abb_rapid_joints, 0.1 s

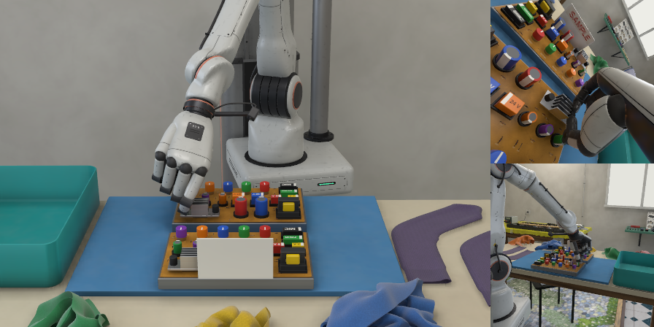R joints 34 -1 126 -2 16 -33, 509 -303 49, -5 -29 -96, 98 -22 1, 0, tips 24 52 154, 26 81 156, 9 64 89, -14 60 80, -31 59 73. Torso joints 363. Base. Camera 1850 -422 684, -91 17 -37, 19 98 -1
MoveAbsJ [34.0,-0.6,125.6,-2.1,16.2,-32.7], vmax, fine, tool0;
g_MoveTo 0.0;
Set_thumb [24.0,51.6,153.9];
Set_index [26.1,81.4,155.9];
Set_middle [8.9,64.0,88.8];
Set_ring [-14.2,60.2,80.0];
Set_little [-31.3,59.5,72.6];
Set_torso [362.7];
Set_base [0.0,0.0,0.0];

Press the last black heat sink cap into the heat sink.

MoveAbsJ [34.1,-0.4,126.1,-1.2,15.3,-33.2], vmax, fine, tool0;
Set_thumb [25.1,56.6,151.9];
Set_index [26.5,77.1,153.5];
Set_middle [8.9,64.0,88.6];
Set_ring [-14.4,60.6,79.9];
Set_little [-30.4,58.8,72.2];
Set_base [-0.1,0.2,0.0];
